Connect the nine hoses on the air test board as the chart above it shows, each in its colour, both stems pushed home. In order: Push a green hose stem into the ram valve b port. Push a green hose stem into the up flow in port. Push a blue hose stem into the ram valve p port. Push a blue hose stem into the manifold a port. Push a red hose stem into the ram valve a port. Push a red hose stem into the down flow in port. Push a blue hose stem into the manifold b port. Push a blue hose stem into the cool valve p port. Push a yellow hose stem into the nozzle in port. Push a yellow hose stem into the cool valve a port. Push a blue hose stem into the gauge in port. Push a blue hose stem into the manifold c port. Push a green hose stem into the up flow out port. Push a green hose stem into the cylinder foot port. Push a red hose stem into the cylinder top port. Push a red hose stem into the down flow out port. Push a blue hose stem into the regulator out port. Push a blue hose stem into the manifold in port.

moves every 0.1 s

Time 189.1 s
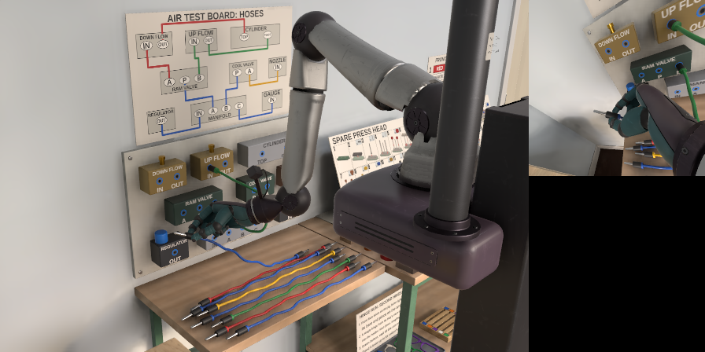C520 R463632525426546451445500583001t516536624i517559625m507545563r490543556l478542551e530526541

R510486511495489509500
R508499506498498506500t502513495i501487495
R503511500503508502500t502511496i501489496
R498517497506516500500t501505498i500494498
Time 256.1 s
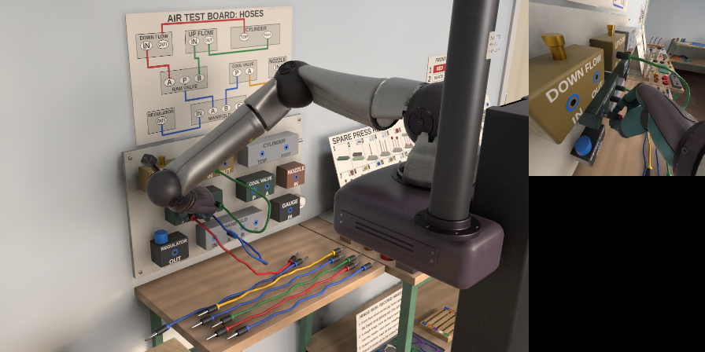C520 R456635554472582550574485565004t514534624i515560626m506545563r490543556l478542551e519551537

Rt501496500i500504500
hold
hold
Rt500498500m500499503r500498502l500499501
Ri499501500m500500504r500499504l501497503
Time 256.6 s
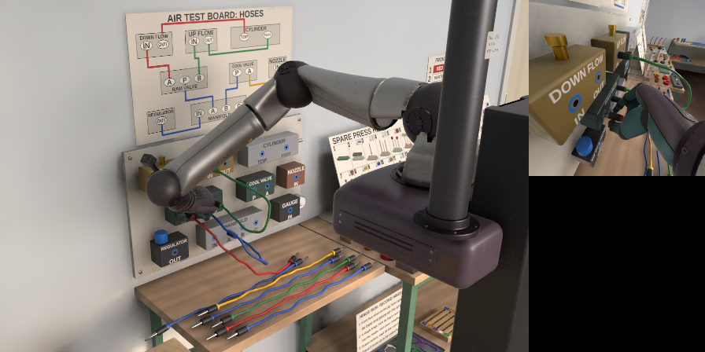C520 R455635555472582550574485565008t515531624i516563626m506545563r490543556l478541551e519551538

R502499499m500499508r500497504l500498505
R503499498500500501500r500499506l500499503
R504499496501500501500m500501504r500499503l500500502
R505500495501500502500m500500502r500500502l501500502
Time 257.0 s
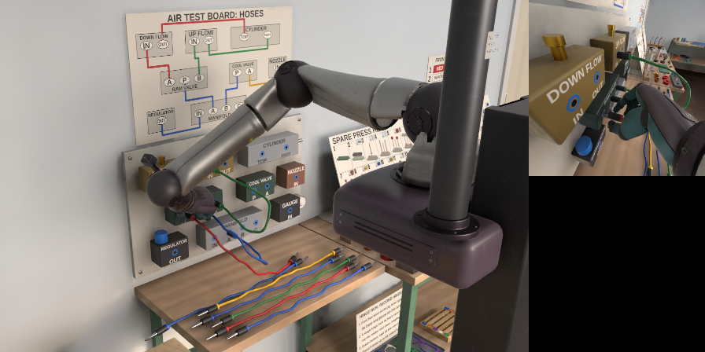C520 R456635554472582550574486565010t515530624i515564626m506544571r490540562l478539556e519551538

R505500494501499502500m500500502r500500502
R505500495501499502500
R505499496m500500502r500500502l500500502
Rr500500502
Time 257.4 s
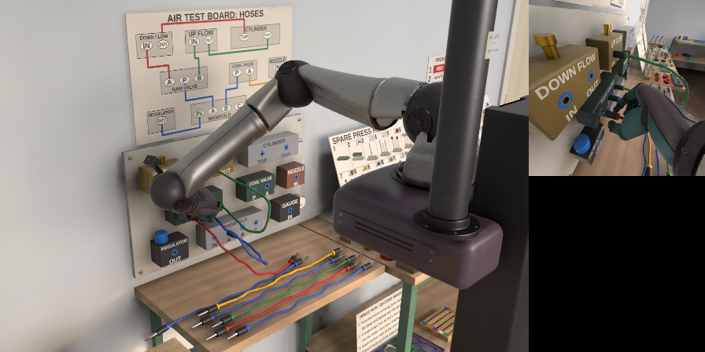C520 R457635553470580551574486566010t515530624i515564626m507544573r490540564l479539558e519551538

Rm500500502l500500502
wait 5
R502499500
hold
hold
Rt500504501i501494500
hold
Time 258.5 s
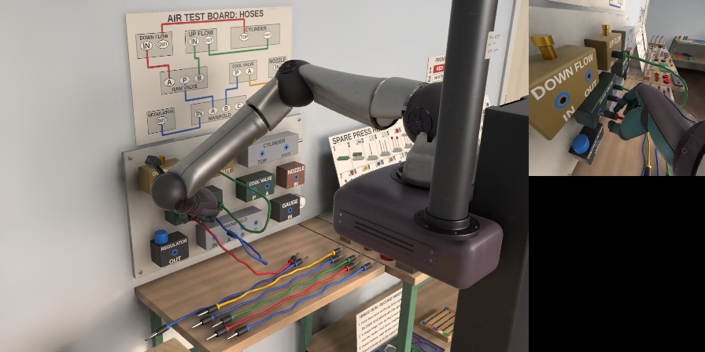C520 R457635552469580551574486566009t515530624i515563626m507544574r490540566l479539560e520551538

Rt500504500i501494500
Rt500506500i500499500
Rt501507498i501492498
Rt502521492i504478491m500500497r500500498l500500498
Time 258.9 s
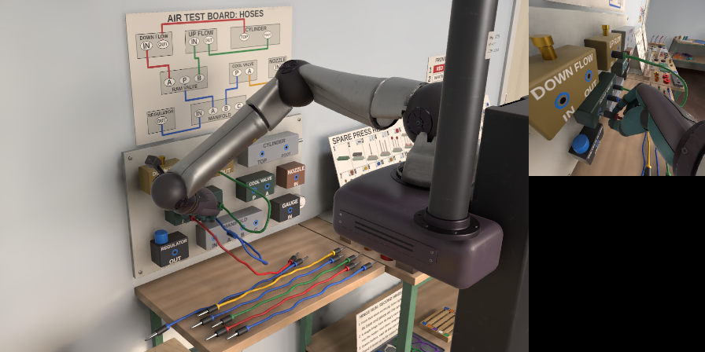C520 R457635552469580551574486566003t515534625i516560626m507544574r490540566l479539560e520551538

Rt504533484i507465481r500500497
Rt505537481i507462477m500500497l501500497
Ri506461477m500500497r500500497l501501497
Ri507462478m500500497r500500497
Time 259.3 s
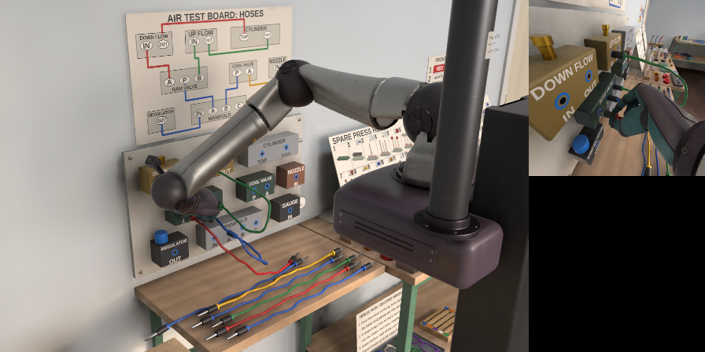C520 R457635552470580551574486566001t515535624i516558626m507544570r491540562l479540556e520551538

Rm500500497l500500498
Rm500500497r500500497l500500498
R501499500
R499499501m500500497r499500497l500501498
R496498503
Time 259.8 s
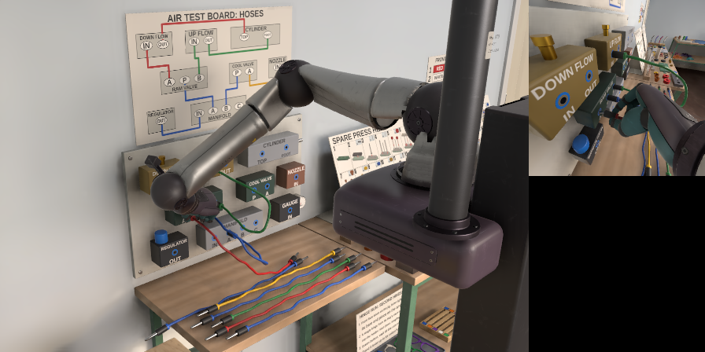C520 R457635552470580551574486566001t514536624i516559626m507544566r490540558l479540553e519551538

R494498505m500500497r500501498l500501498
R492498508
R490498510
R489499512i508462478m500501498r499501499l500501499
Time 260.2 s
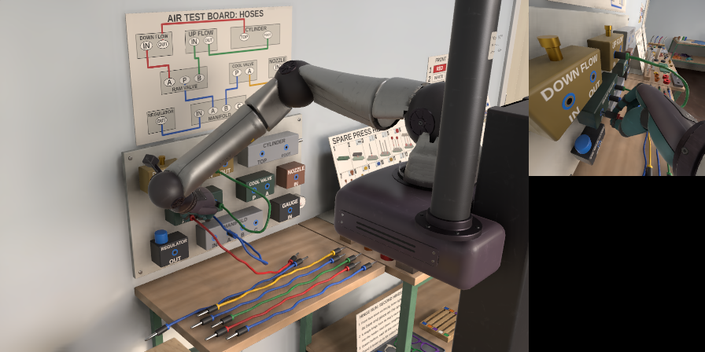C520 R456635553470581551574486566000t512536624i516559626m507544564r491541557l478541552e519551537

R489499513
R490500511
Rt510535482r500502499
hold
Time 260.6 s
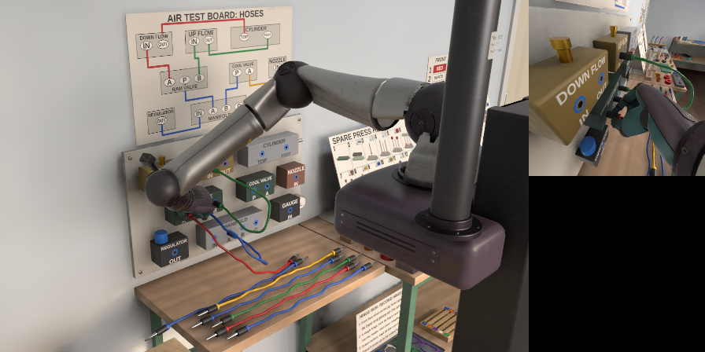C520 R454635555470581551574486565000t511537623i515560626m507545562r490543556l478542551e518551537

Rt509535482
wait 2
R496499505t505521492i504476490
R497499503t501502500i501498500
R499499502t501498500i499502500
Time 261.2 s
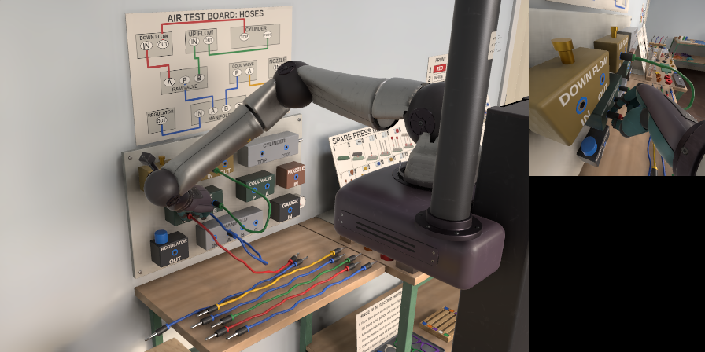C520 R453635556470580551574486565002t509536624i519561627m507545562r490543556l478542551e518551537

R501499499t502496500i497503499
R505495494t502493500i498505499m500499502r500499502l500499501
R509488489t503493501i498503499m500498505r500498504l500498504
R513480483500499500500t503496501i498502499m500499508r500496505l501497504
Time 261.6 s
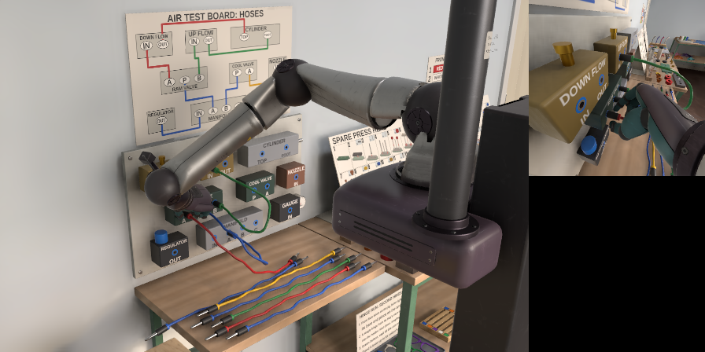C520 R454633554469580551574486566011t512530624i515566626m507544565r490542558l478540553e518550537

R518478478499498499500i500499500m499499508r500498506l501499505
R526483470496493497500i500498500
R534491463493489494500t501500500m499500504l500500503
R540499459491484492500m500500502r500500502l500499502
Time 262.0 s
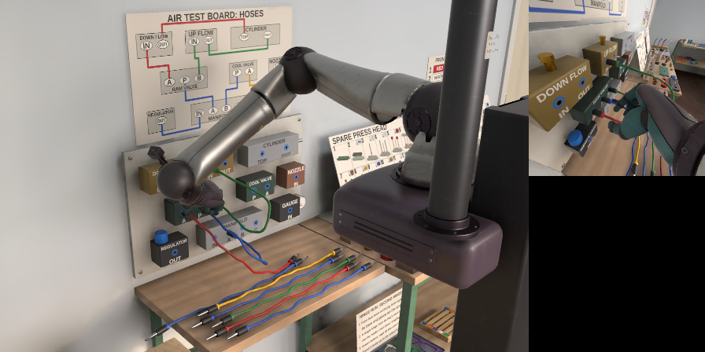C520 R462629545469583546568486572010t514529624i515565626m506543573r490540563l478539557e522544539

R543505457490482490500t501500500m500501502r500500502l500500502
R544509458490480489500r500500502
R545512459490480487500r500500502
R546513463490479487500l501500501e517494509
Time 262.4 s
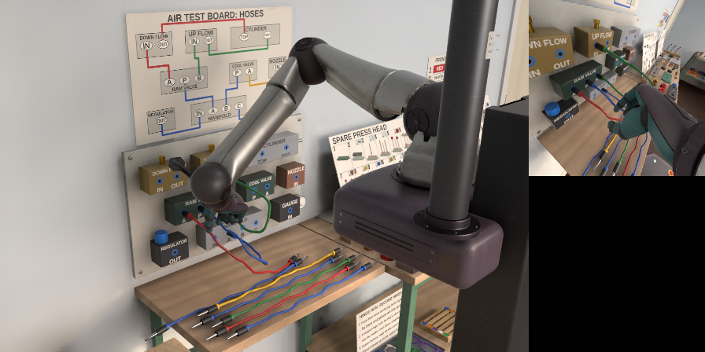C520 R475632531471591530550487586010t515529624i515565626m506544574r490540566l478539559e527540543

R546514466491479486500e516496509
R546515472491479486500
R546515477493479485500
R545516483493479485500
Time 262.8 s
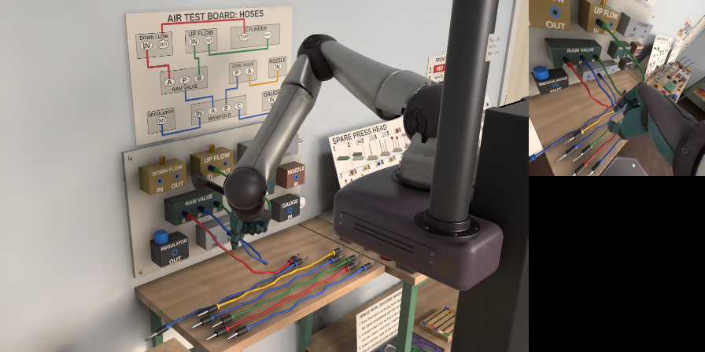C520 R489637522480597517528489595010t515529624i515565626m506544574r490540566l479539560e532538545

R545516488494479484500
R544517494495480484500
R544517499496480484500
R542517505497480484500e516494506
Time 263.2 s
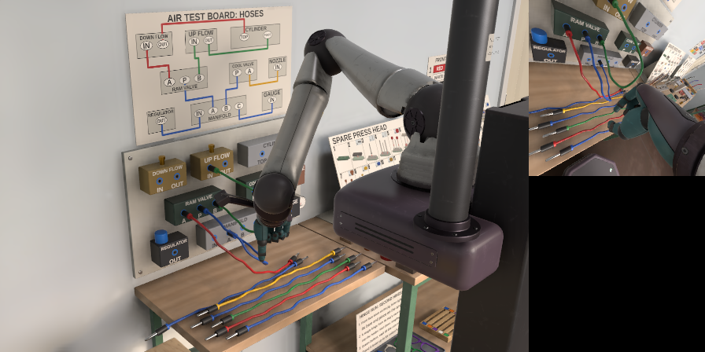C520 R503642520494599509505491600010t515529624i515565626m506544574r490540566l479539560e536536547

R540517511498479484500
R536517516499479484500
R533518522500479484500
R529517526501479484500
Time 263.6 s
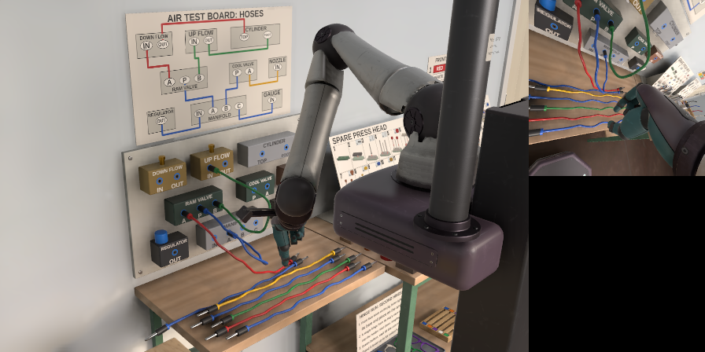C520 R514648525509599508481493598010t515529624i515565626m506544574r490540566l479539560e540533548

R525517530503479484500
R521517533504479484500
R517517535504479485500e502497499
R513517538505479485500
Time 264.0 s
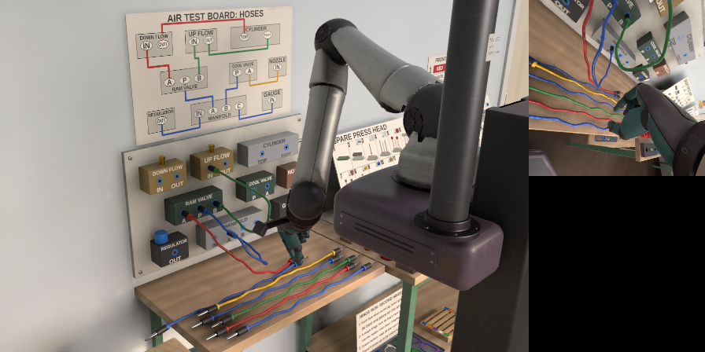C520 R520653536523596516459495591010t515529624i515565626m506544574r490540566l479539560e541531548

R510517540506479485500
R507517541507479485500
R505517541508479486500
R504517542508480487500
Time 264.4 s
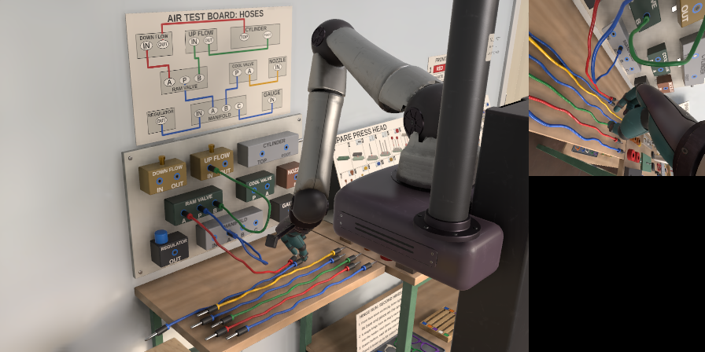C520 R523658549533590529439497579010t515529624i515565626m506544574r490540566l479539560e539531547

R503517542509479487500
R502517543510479488500e491515499
R502518543511479488500e491518500
R501518546512479489500e493521501
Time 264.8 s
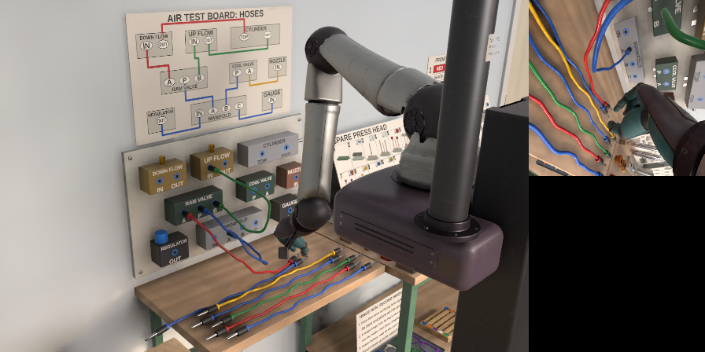C520 R523663561536583543425498566010t515529624i515565626m506544574r490540566l479539560e536535547

R501519549512480490500
R500521555511482491500
R500522559509485493500
R499520555
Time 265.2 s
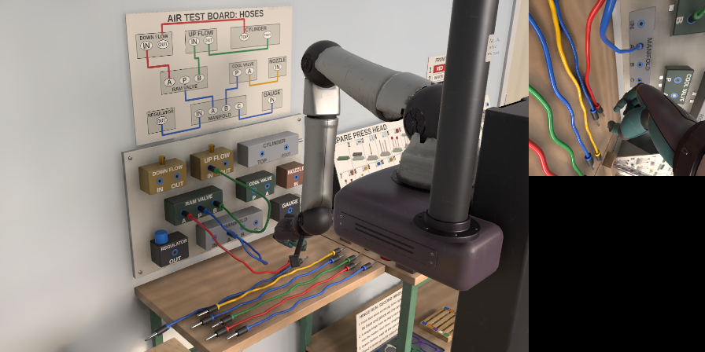C520 R522670581533572560412500548010t515529624i515565626m506544574r490540566l479539560e534542547

R500516546
R500510529
R501504515501499500500
R500501505
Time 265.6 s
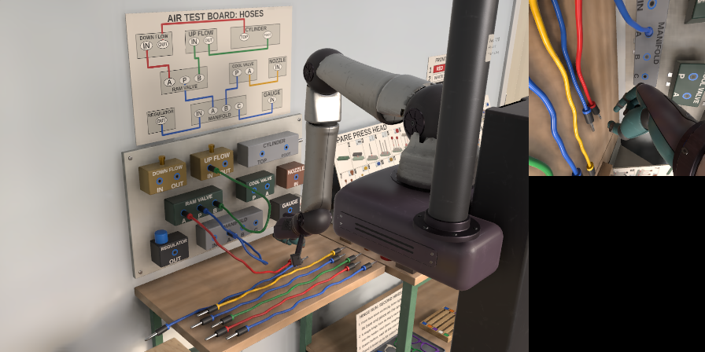C520 R522673590533571562411500546010t515529624i515565626m506544574r490540566l479539560e536546548

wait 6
R500500499
hold
hold
R500504499
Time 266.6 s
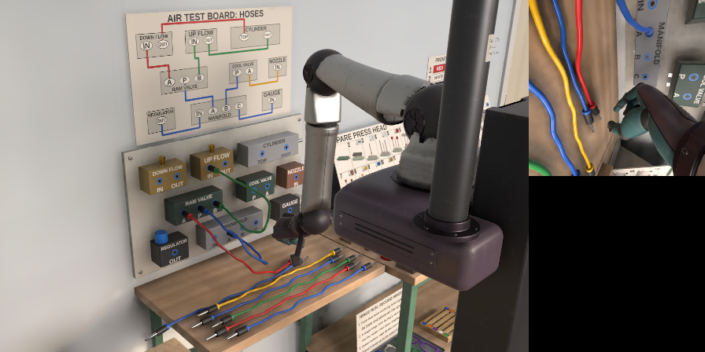C520 R522673590532571563411500545010t515529624i515565626m506544574r490540566l479539560e536547548

R500509499
R501515499e501516503
R501518499e502519502
R501518499
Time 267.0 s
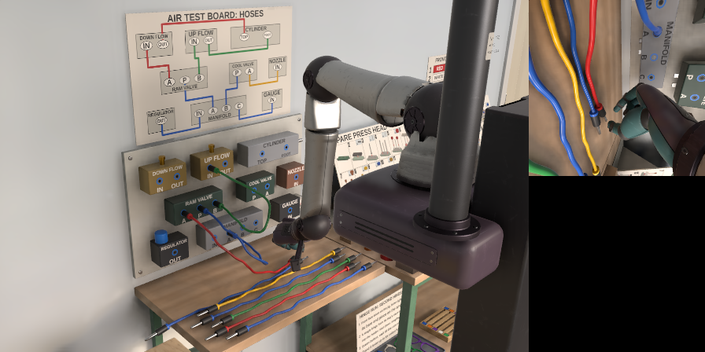C520 R522677590532571563411500546010t515529624i515565626m506544574r490540566l479539560e536550549

R499515500
R495510502
R491505504
R488503506
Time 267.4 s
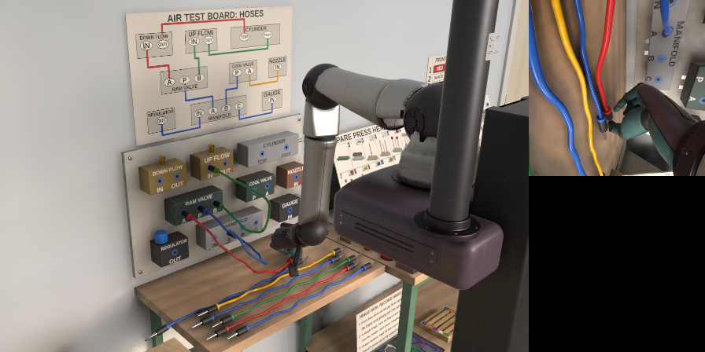C520 R520681591532571563411500546010t515529624i515565626m506544574r490540566l479539560e535554548

R486500507
R485499507
R486498506
R490493504
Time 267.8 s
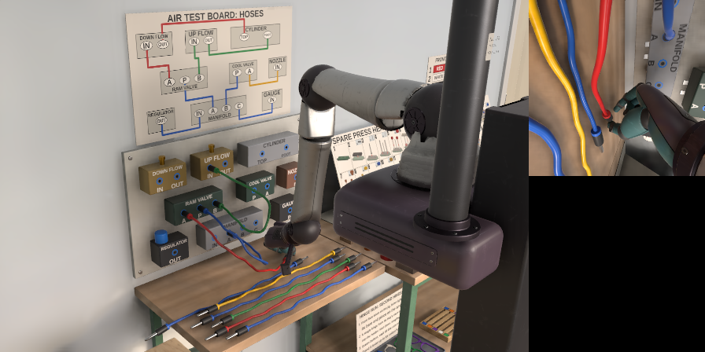C520 R516681593532571563411500546010t515529624i515565626m506544574r490540566l479539560e533555547

R494488500
R495483491
R495482482
R494483478
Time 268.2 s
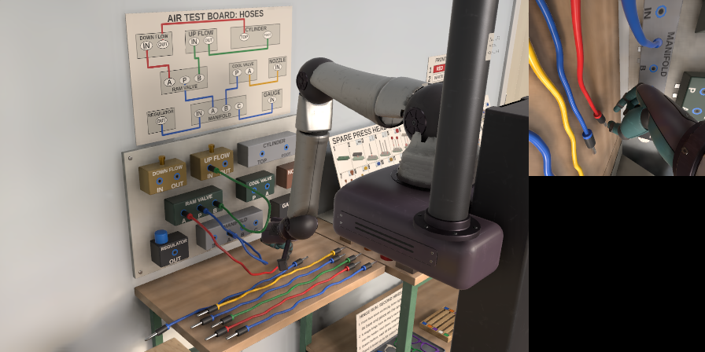C520 R514677592532571563411500545010t515529624i515565626m506544574r490540566l479539560e532551547

R495486478
R496491485
R498495491
hold
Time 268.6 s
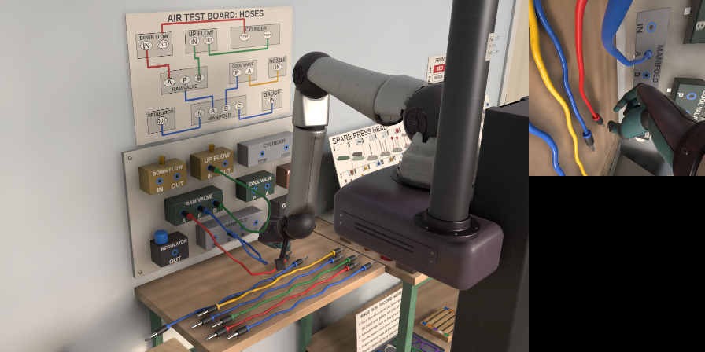C520 R512674586532571563411500545010t515529624i515565626m506544574r490540566l479539560e530548545

hold
hold
R503503498500499500500t500501500i500498500e505503503
R505506497500497500500
R508511495500495500500i500499500
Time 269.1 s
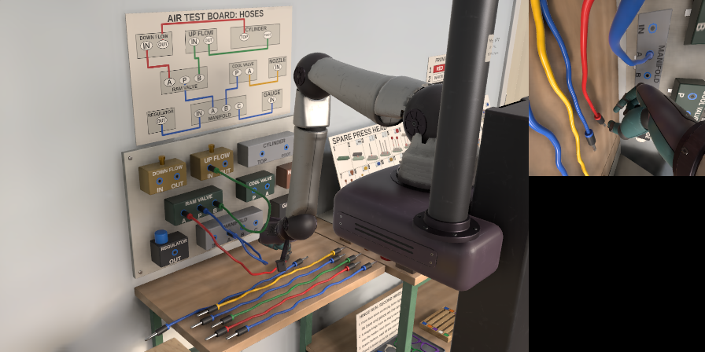C520 R513675586532571563411500545009t515530624i515564626m506544574r490540566l479539560e530548546

R509513494500494500500
R508515494500495500500
R505515496
R503513498500498500500
